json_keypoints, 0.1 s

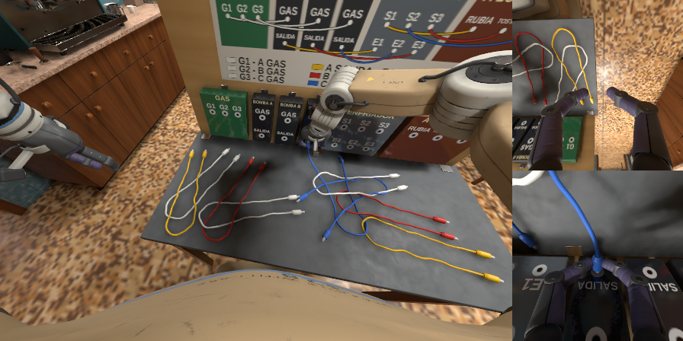R 563 -205 83, 40 -8 -91, 20 98 0, 10, tips 0 -14 146, 0 13 146. L 338 364 244, 20 -4 -98, 17 99 0, 27, tips 0 22 146, 0 -22 147. Base. Head 0 54. Camera 92 1 569, 58 0 -81, 0 -100 0
{"right": {"points": [515.6, -194.9, 193.1, 560.0, -219.4, 83.3, 566.1, -189.7, 83.3], "thumb": [0.0, -13.7, 146.2], "index": [0.0, 13.3, 146.1]}, "left": {"points": [314.4, 368.1, 361.5, 342.5, 386.7, 243.9, 334.4, 340.4, 244.1], "thumb": [0.0, 21.9, 146.0], "index": [0.0, -21.7, 146.6]}, "base": [0.0, 0.0, 0.000], "head": [-0.001, 0.944]}

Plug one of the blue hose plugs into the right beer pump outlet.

{"right": {"points": [516.2, -194.7, 193.4, 561.8, -214.2, 83.7, 565.9, -194.6, 83.7], "thumb": [0.0, 10.3, 132.7], "index": [0.0, -19.8, 126.6]}, "left": {"points": [314.5, 367.8, 361.5, 342.6, 386.5, 244.0, 334.5, 340.2, 244.1], "thumb": [0.0, 22.6, 145.7], "index": [0.0, -21.3, 146.0]}, "base": [0.1, 0.0, 0.000], "head": [-0.002, 0.942]}
